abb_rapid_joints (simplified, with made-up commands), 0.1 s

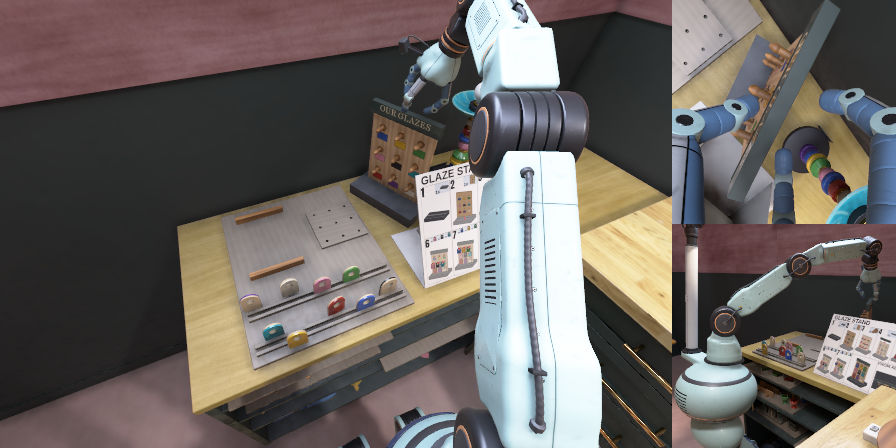R joints 31 44 33 23 82 35, 639 -279 341, 37 16 -92, 40 -92 1, 60, tips 0 -32 147, 36 21 147, -36 20 147. Torso joints 270. Base. Camera 45 180 697, 61 -25 -75, -38 -92 0
MoveAbsJ [31.0,44.4,32.7,23.1,81.7,35.4], v10, fine, tool0;
g_MoveTo 59.9;
Set_thumb [0.0,-31.8,146.8];
Set_index [35.5,20.6,147.1];
Set_middle [-35.7,20.2,147.1];
Set_torso [270.2];
Set_base [0.0,0.0,0.0];

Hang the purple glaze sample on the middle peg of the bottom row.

MoveAbsJ [31.1,46.1,27.0,23.0,85.5,36.9], v300, fine, tool0;
g_MoveTo 60.3;
Set_thumb [0.0,-32.3,146.9];
Set_index [35.0,20.1,146.8];
Set_middle [-35.5,20.4,147.2];
Set_base [0.0,-0.2,0.0];
